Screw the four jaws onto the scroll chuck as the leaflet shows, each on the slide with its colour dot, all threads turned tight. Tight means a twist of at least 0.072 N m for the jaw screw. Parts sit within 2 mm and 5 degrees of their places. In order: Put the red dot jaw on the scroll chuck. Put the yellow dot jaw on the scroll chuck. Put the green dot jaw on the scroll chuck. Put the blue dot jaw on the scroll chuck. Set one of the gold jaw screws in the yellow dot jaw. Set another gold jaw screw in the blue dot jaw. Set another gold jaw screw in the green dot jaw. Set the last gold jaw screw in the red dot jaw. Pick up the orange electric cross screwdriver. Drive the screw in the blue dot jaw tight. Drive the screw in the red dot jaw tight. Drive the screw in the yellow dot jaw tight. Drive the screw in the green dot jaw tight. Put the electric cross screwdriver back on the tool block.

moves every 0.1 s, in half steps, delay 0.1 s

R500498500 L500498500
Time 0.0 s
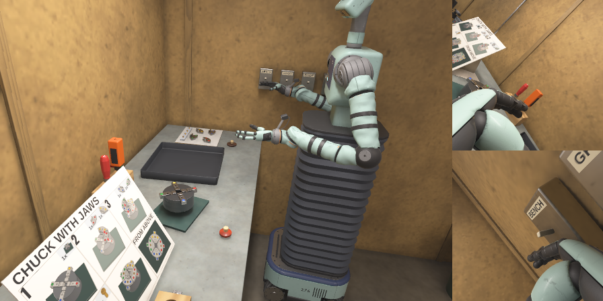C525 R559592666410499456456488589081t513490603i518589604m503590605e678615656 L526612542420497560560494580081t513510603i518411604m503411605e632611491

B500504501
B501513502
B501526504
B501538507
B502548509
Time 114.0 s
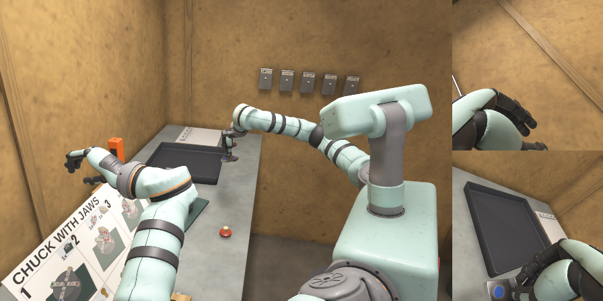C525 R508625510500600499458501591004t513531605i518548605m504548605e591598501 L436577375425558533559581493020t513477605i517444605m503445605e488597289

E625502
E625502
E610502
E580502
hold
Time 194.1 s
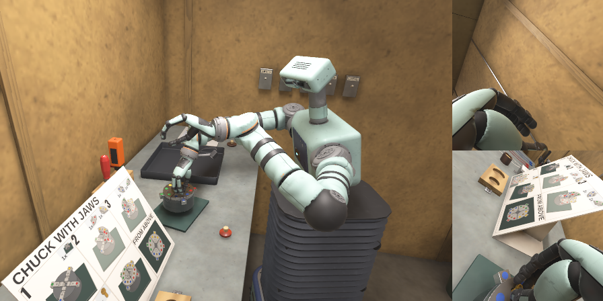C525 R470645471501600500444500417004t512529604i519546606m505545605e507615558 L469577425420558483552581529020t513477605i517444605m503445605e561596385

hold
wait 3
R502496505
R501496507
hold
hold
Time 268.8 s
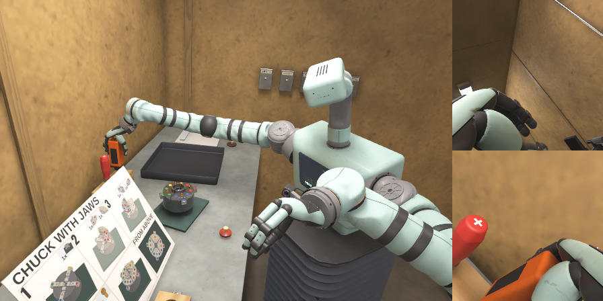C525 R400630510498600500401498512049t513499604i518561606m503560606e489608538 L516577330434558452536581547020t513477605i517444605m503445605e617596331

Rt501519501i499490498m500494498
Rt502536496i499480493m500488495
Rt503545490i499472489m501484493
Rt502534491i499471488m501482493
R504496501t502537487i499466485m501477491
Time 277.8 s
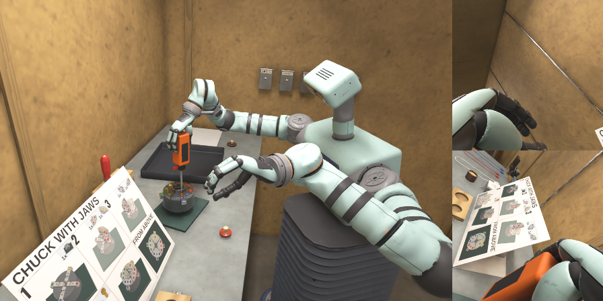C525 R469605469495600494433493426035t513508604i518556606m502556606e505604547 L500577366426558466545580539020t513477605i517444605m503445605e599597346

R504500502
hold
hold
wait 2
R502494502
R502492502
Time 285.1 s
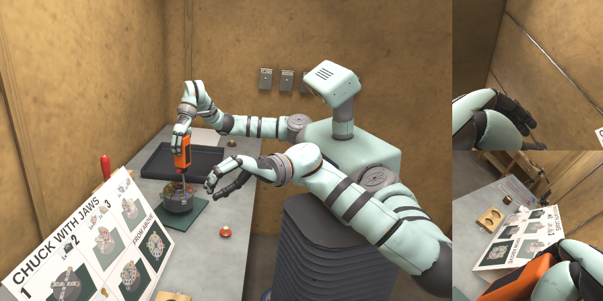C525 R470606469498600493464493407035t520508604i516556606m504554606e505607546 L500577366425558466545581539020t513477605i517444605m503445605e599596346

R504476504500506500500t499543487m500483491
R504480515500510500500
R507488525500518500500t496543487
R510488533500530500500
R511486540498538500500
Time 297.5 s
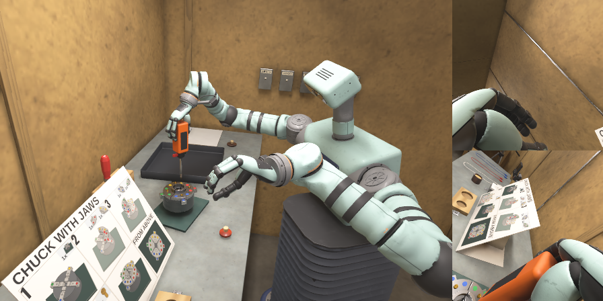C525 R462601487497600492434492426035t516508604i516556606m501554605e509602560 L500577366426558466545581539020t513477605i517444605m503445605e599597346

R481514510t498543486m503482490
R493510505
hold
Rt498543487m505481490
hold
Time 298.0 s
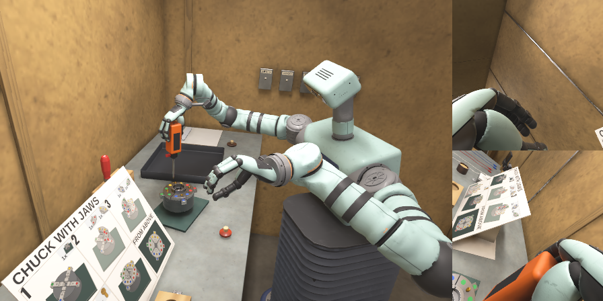C525 R459603489496600492432491427035t514507604i516555606m499554605e509604560 L500577366426558466545581539020t513477605i517444605m503445605e599597346

hold
hold
R511502493
R518508484
R513504490
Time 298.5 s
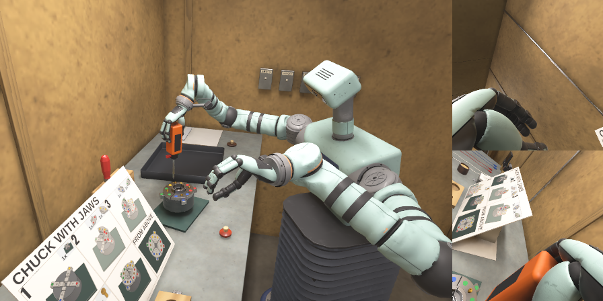C525 R461605487496600492432491427035t511507604i516555606m500555605e509605560 L500577366426558466545581539020t513477605i517444605m503445605e599597346

hold
R502498500
R502502500
hold
R504496502
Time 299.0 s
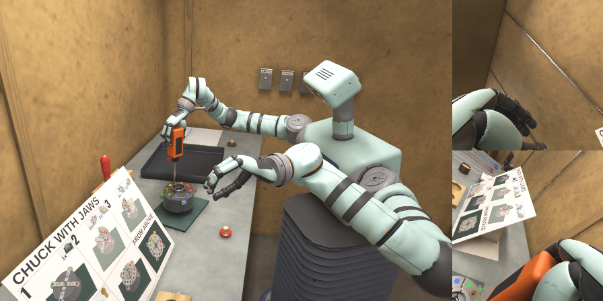C525 R461606486496600492432491427035t511507604i516555606m500555605e509606560 L500577366426558466545581539020t513477605i517444605m503445605e599597346

hold
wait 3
R502490500t500543486
R502486500
hold
hold
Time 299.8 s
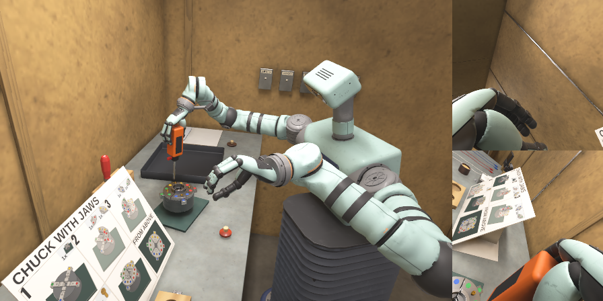C525 R461605486496600492432492427035t509507604i516555605m500555605e509605560 L500577366426558466545581539020t513477605i517444605m503445605e599597346

R506494497
R511494493
hold
hold
R502498500
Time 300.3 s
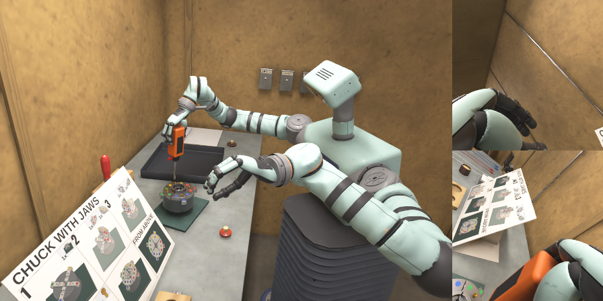C525 R463605485496600492432491427035t509507604i516555605m500555605e509605559 L500577366426558466545581539020t513477605i517444605m503445605e599597346

R502502500
R504502502t504544487
hold
hold
hold
R502494500
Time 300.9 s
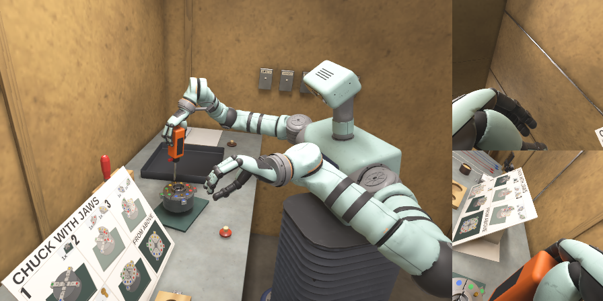C525 R462606485496600492432492427035t509507604i516555605m500555605e509605560 L500577366426558466545581539020t513477605i517444605m503445605e599597346

hold
R504490500
R504486500
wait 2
R506496497
R509494493
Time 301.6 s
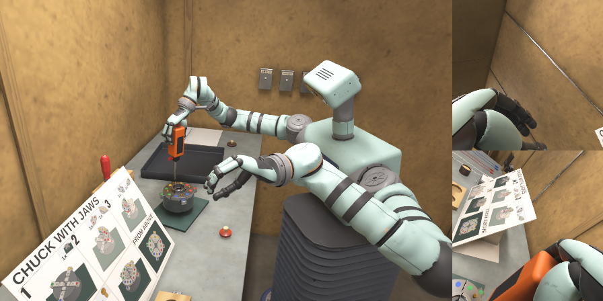C525 R463605485496600492432491427035t509507604i516555605m500555605e509604559 L500577366426558466545581539020t513477605i517444605m503445605e599597346

R507494495
Rt505544487
R504500500
R504502502
R502500502
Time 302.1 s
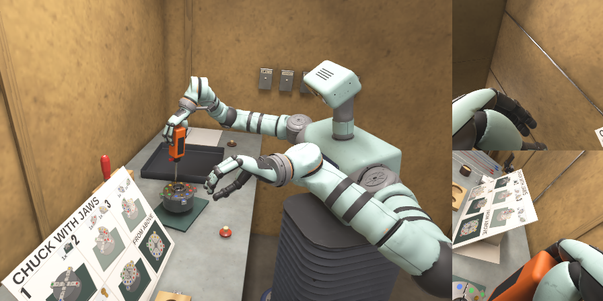C525 R463606484496600492432492427035t510507604i516555606m500555605e509605559 L500577366426558466545581539020t513477605i517444605m503445605e599597346

hold
hold
R502494500
R502492502
R501492506
R499492508
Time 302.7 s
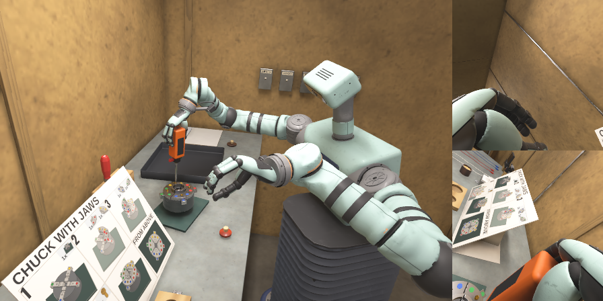C525 R463605484496600492432492427035t511507604i516555606m500555605e509605559 L500577366426558466545580539020t513477605i517444605m503445605e599597346

R499498506
R502502502
hold
hold
hold
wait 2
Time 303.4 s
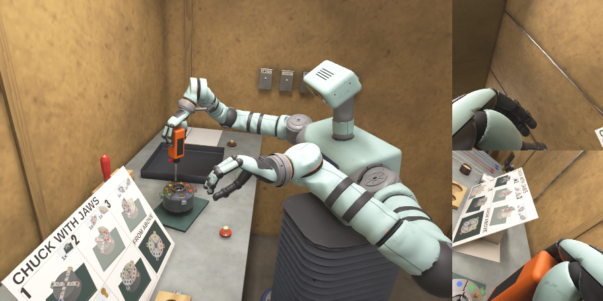C525 R463606485496600492432492427035t511507604i516555605m500555605e509605559 L500577366426558466545581539020t513477605i517444605m503445605e599597346

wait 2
R502498500
R502504500
R502508500
hold
R500508502
R497508506
R495508507
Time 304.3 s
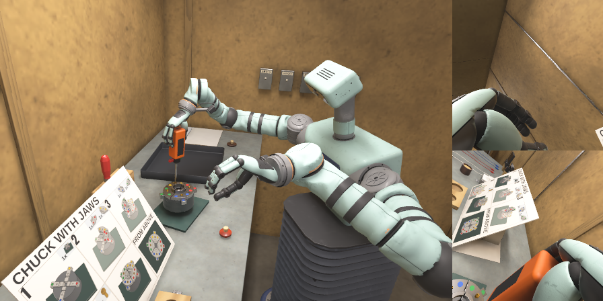C525 R463606484496600492432492427035t511507604i516555605m500555605e509605559 L501577366425558466545581539020t513477605i517444605m503445605e599597346

R497508508
R497508510500502500500
R497508510
R497508508
R497508506500500500500
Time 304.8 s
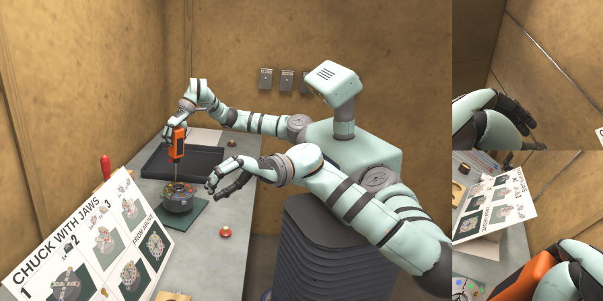C525 R462607486496600492431491428035t512507604i516555606m500555605e509606560 L501577366425558466545581539020t513477605i517444605m503445605e599597346

hold
hold
hold
hold
R500508504t501544487
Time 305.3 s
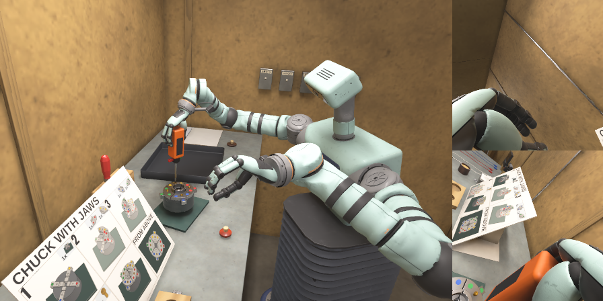C525 R462607486496600492431491428035t512507604i516555606m500555605e509606560 L501577366425558466545581539020t513477605i517444605m503445605e599597346

hold
hold
R500508504
hold
R500508504
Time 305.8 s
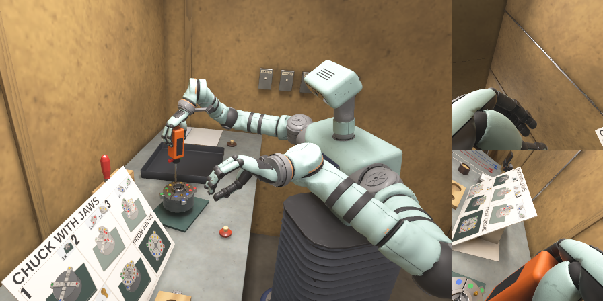C525 R462607486496600491431491428035t512507604i516555606m500555605e509606560 L501577366425558466545581539020t513477605i517444605m503445605e599597346

hold
R500508504502502500500
hold
hold
hold
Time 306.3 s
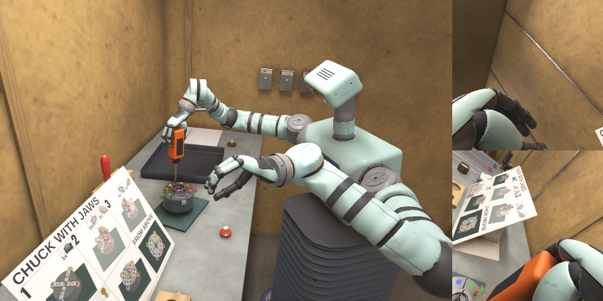C525 R462607486496600492431491428035t512507604i516555606m500555605e509606560 L501577366425558466545581539020t513477605i517444605m503445605e599597346

R500508504
hold
R500508504
hold
R500510504
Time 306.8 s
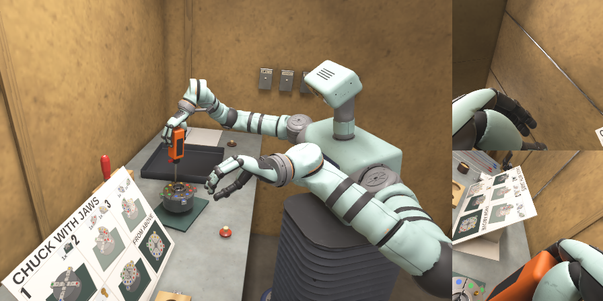C525 R462607486496600492431491428035t512507604i516555606m500555605e509606560 L501577366425558466545581539020t513477605i517444605m503445605e599597346

Rt500544487
hold
hold
hold
hold
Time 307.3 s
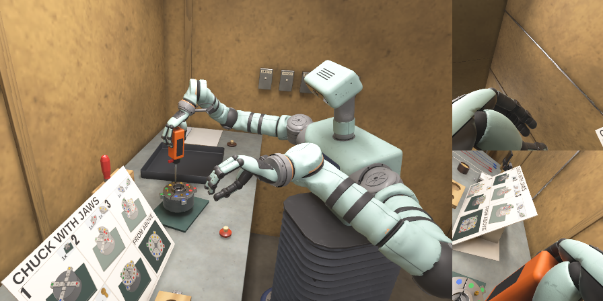C525 R462607486496600492431491428035t511507604i516555606m500555605e509606560 L501577366425558466545581539020t513477605i517444605m503445605e599597346

hold
hold
hold
hold
R497508508502502502500
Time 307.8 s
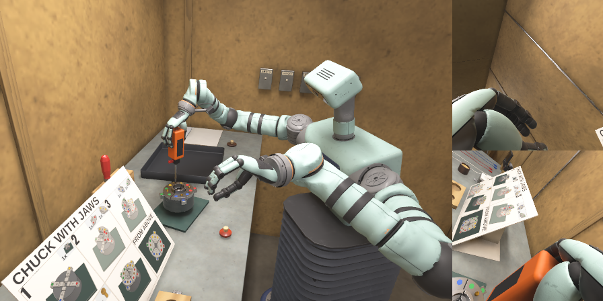C525 R462608485497600491431491428035t506508604i517555606m501556606e509606560 L501577366425558467545581539020t513477605i517444605m503445605e599597346

R497510508t508542488
hold
R500496504500500500500t512541488i500472485m503477489
hold
Rt513542488i500472486
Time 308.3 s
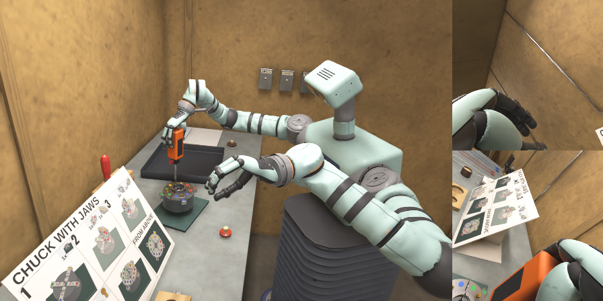C525 R462607485499599489433491426035t504508603i517554605m501557606e509607560 L500577366426558467545580539020t513477605i517444605m503445605e599597346

hold
hold
R504498504502488502500t514543488
R505496505502472502500
R505496505500468502500
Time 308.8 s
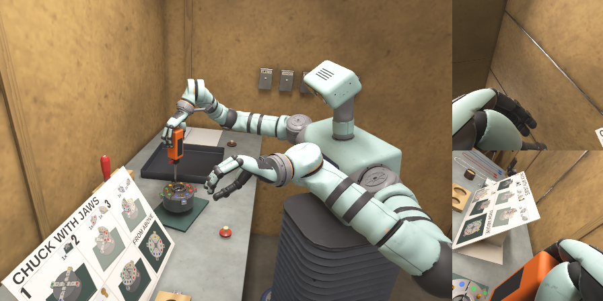C525 R462607485499599490439491421035t507507604i516555605m501556606e509607560 L501577366425558466545581539020t513477605i517444605m503445605e599597346

R506496503500468500500
R508494503500470500500
R508492501500476500500
R506488501500484498500
R504482500
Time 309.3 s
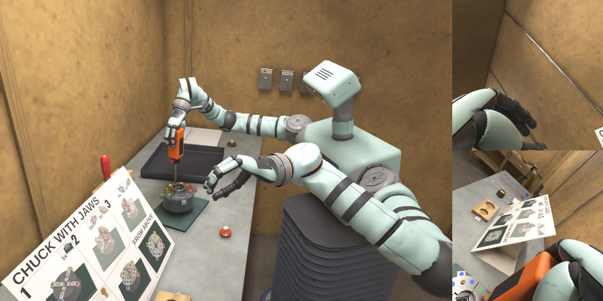C525 R463607486500600490463491408036t510507604i516555605m501555606e508608557 L500577366426558466545580539020t513477605i517444605m503445605e599597346

R504480500i501473486m503481490
R502478500500506498500
R497480492500512500500
R492486483500518502500t501544486i501472486
R491488475498528502500
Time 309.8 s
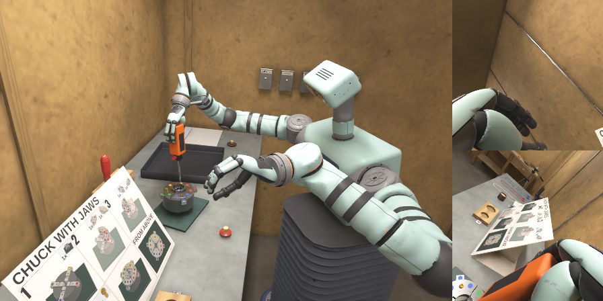C525 R462603484500599490459491409035t516507604i516555605m501554605e507604555 L500577366426558466545581539020t513477605i517444605m503445605e599597346

R489488471498538500500
R486486464500538500500t500544486
R483486458498534502500
R486500466498520502500
R494512483500506502500t500544486
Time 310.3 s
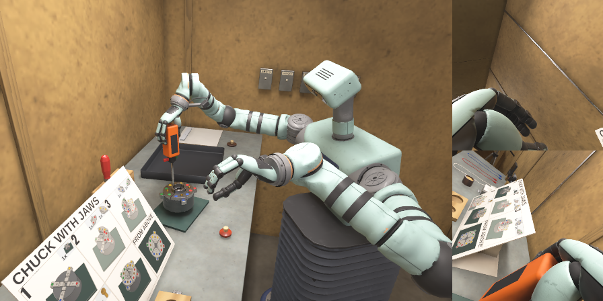C525 R458601474497599489433490427035t515507604i516555605m501554605e506601549 L501577366426558466545581539020t513477605i517444605m503445605e599597346

R498510496
R502500502t499543486m503481490
hold
hold
R492500513m505480490
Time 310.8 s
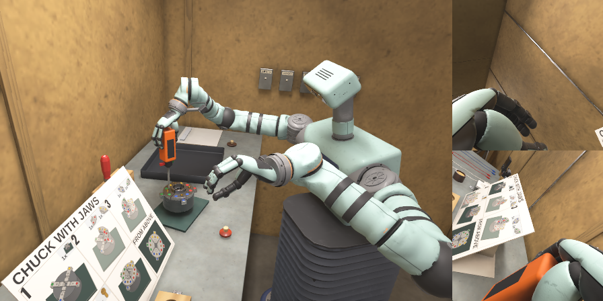C525 R457603473496599489432490427035t513507604i515555605m499554605e506602548 L500577366426558466545581539020t513477605i517444605m503445605e599597346

R485504522
R490502517
R499498508t502543487m499484492
R504500502t504543487i500472486m497485493
R504502500
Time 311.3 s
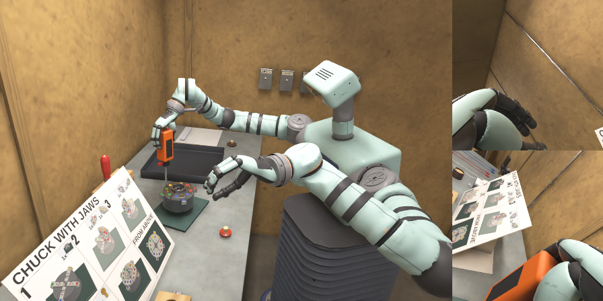C525 R454605476496599489432490427035t508507604i517555605m507556606e506603550 L500577366426558466545581539020t513477605i517444605m503445605e599597346

Rt508543488m498482492
hold
R502496502
Rt508543487m499482491
hold
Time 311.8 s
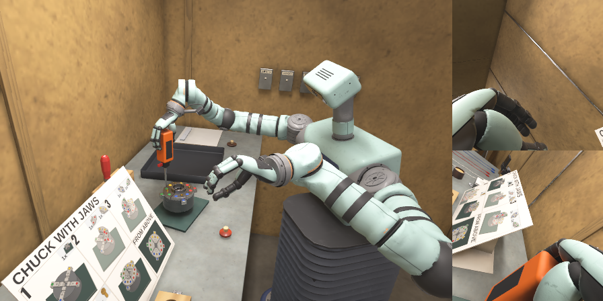C525 R454606476496599489432490427036t509507604i517555605m506556606e506604550 L500577366426558466545581539020t513477605i517444605m503445605e599597346

R504490502
R504488500
R511490491
R516492484
R511494489
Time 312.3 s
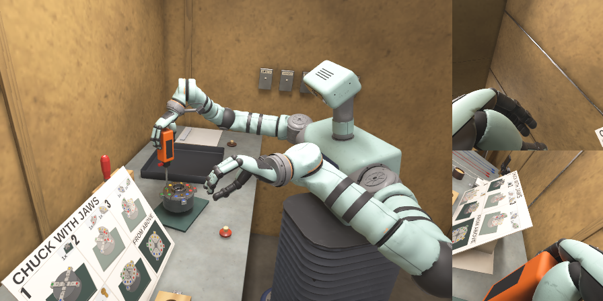C525 R456605474496599489432490427036t511507604i516555605m505556606e506603549 L500577366426558466545581539020t513477605i517444605m503445605e599597346

Re497508490
R504500502
R502502502
R502498502t506544487
hold
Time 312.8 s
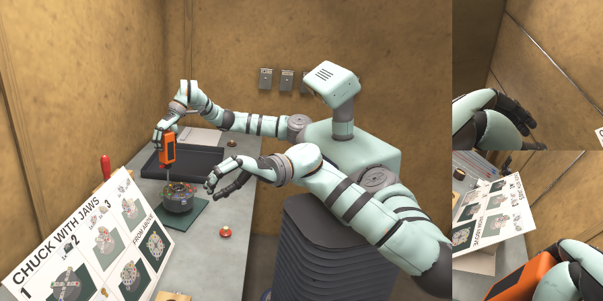C525 R456606473496599489432490427036t512507604i516555605m505556606e505604548 L500577366426558466545581539020t513477605i517444605m503445605e599597346

hold
hold
R504492502
R504488502
hold
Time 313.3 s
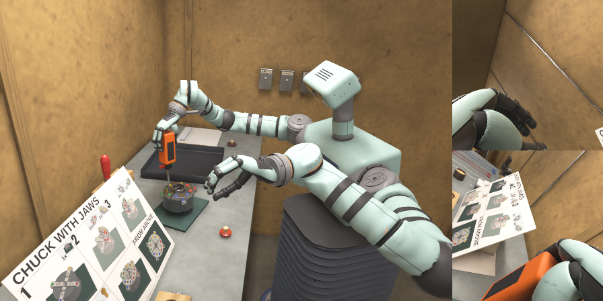C525 R456605473496599489432490427036t513507604i516555605m505555606e505604548 L500577366426558466545581539020t513477605i517444605m503445605e599597346

R502492502
R497494508
R492494513
hold
hold
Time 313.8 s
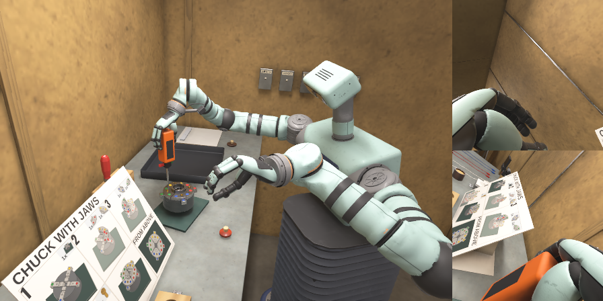C525 R455605475496599489432490427036t513507604i516555605m505555606e506604549 L500577366426558466545581539020t513477605i517444605m503445605e599597346

R502500502
R502502502
R504500502
hold
hold
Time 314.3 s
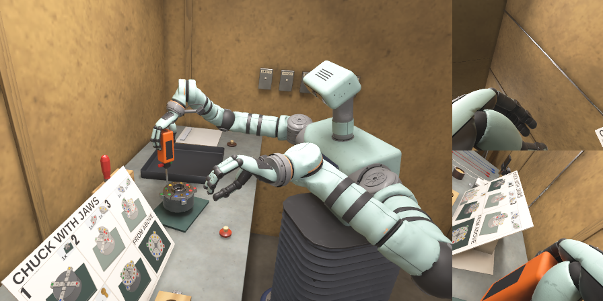C525 R455606475496599489432490427036t513507604i516555605m505555606e506604549 L501577366426558466545581539020t513477605i517444605m503445605e599597346

hold
R502494500
R502492502
R500492504
R499492506
R501498506
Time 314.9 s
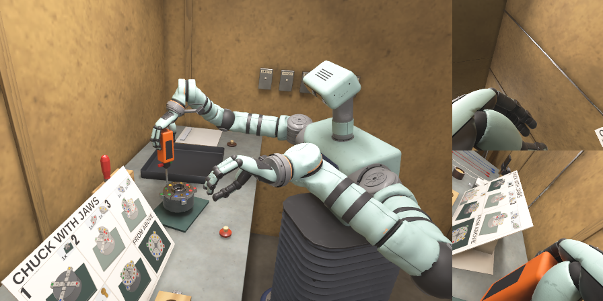C525 R454605475496599489432490427036t513507604i516555605m505555606e506604549 L500577366426558466545580539020t513477605i517444605m503445605e599597346

R503502504
hold
hold
R502498500
R502504500
R502512500
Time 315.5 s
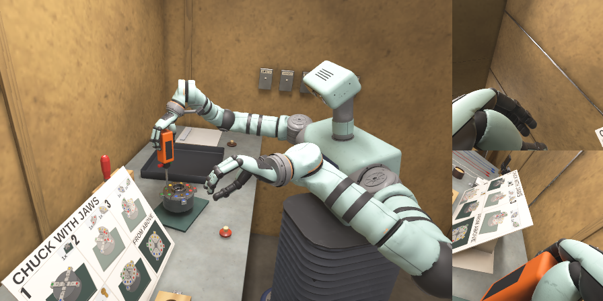C525 R454606476496599489432490427036t514507604i516555605m505555606e506605549 L501577366425558466545581539020t513477605i517444605m503445605e599597346

R502514500
R500512500
R500510498
R502512496
R505510495500502500500
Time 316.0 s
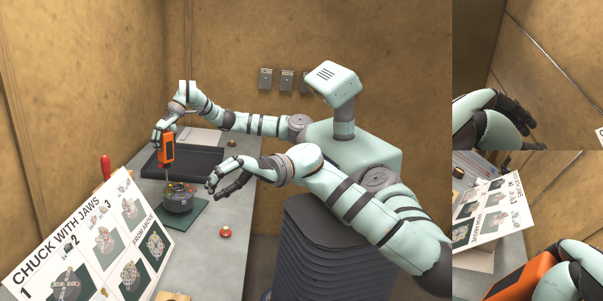C525 R455606475496599489432489427035t513507604i516555605m505555606e506605549 L501577366426558466545581539020t513477605i517444605m503445605e599597346

R505510495
R505510495
R505508495m499482491
R504508497
hold
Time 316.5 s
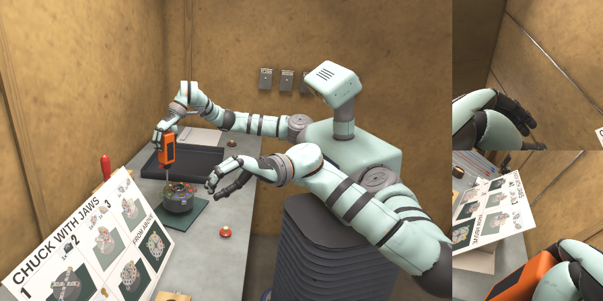C525 R456607474496599490432490428035t511507604i516555605m504556606e506605549 L501577366425558466545581539020t513477605i517444605m503445605e599597346

hold
R500508500
hold
R500510500
hold
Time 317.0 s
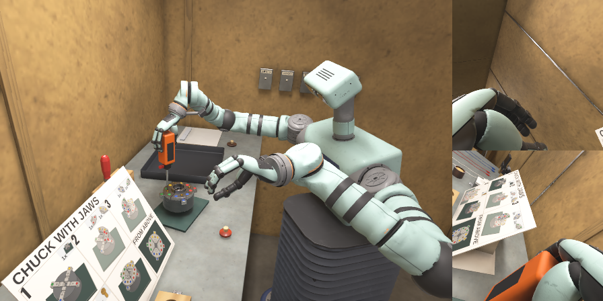C525 R456607474496599490432490428035t511507604i516555605m504556606e506605548 L501577366425558466545581539020t513477605i517444605m503445605e599597346

hold
hold
hold
hold
hold
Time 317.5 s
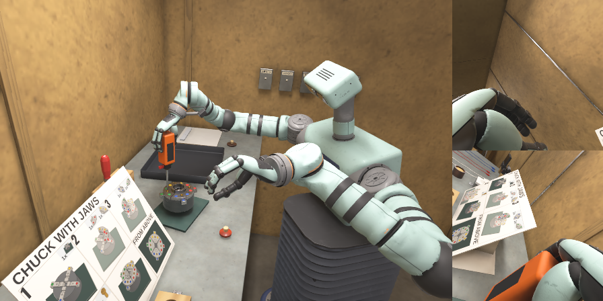C525 R456607474496599490432490428035t511507604i516555605m504556606e506605548 L501577366425558466545581539020t513477605i517444605m503445605e599597346

R502510500
hold
hold
R500508500498502498500t508543487i500472487
hold
